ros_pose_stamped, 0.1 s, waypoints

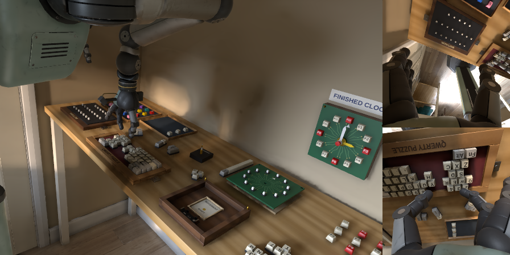R 396 -19 895, 2 2 -100, 35 94 3, 52, tips 0 -36 145, 23 100 131, 0 34 147, -23 100 131. L 477 321 1082, 0 0 -100, 0 -100 0, 126, tips 0 76 145, 23 -74 147, 0 -74 147, -23 -74 147. Base. Camera -318 -627 1317, 82 41 -39, 49 -86 12
right_pose: {position: {x: 0.3962, y: -0.0188, z: 0.8954}, orientation: {x: 0.177, y: 0.984, z: 0.012, w: 0.009}}
right_gripper: {position: 0.0517}
right_thumb: {thumb_x: 0.0000, thumb_y: -0.0355, thumb_z: 0.1448}
right_index: {index_x: 0.0230, index_y: 0.1000, index_z: 0.1311}
right_middle: {middle_x: 0.0000, middle_y: 0.0338, middle_z: 0.1465}
right_ring: {ring_x: -0.0230, ring_y: 0.0999, ring_z: 0.1313}
left_pose: {position: {x: 0.4765, y: 0.3210, z: 1.0819}, orientation: {x: 1.000, y: 0.000, z: -0.001, w: 0.001}}
left_gripper: {position: 0.1261}
left_thumb: {thumb_x: 0.0000, thumb_y: 0.0757, thumb_z: 0.1449}
left_index: {index_x: 0.0230, index_y: -0.0741, index_z: 0.1465}
left_middle: {middle_x: 0.0000, middle_y: -0.0741, middle_z: 0.1465}
left_ring: {ring_x: -0.0230, ring_y: -0.0741, ring_z: 0.1465}
base: {forward: 0.0000, left: 0.0000, turn_left: 0.000}

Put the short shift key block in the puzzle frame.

right_pose: {position: {x: 0.4533, y: -0.1066, z: 0.8908}, orientation: {x: 0.173, y: 0.985, z: 0.010, w: 0.009}}
right_gripper: {position: 0.0533}
right_thumb: {thumb_x: 0.0000, thumb_y: -0.0368, thumb_z: 0.1449}
right_index: {index_x: 0.0230, index_y: 0.1020, index_z: 0.1294}
right_middle: {middle_x: 0.0000, middle_y: 0.0345, middle_z: 0.1466}
right_ring: {ring_x: -0.0230, ring_y: 0.1014, ring_z: 0.1302}
left_pose: {position: {x: 0.4766, y: 0.3206, z: 1.0821}, orientation: {x: 1.000, y: 0.000, z: 0.000, w: 0.000}}
base: {forward: 0.0002, left: -0.0005, turn_left: 0.001}
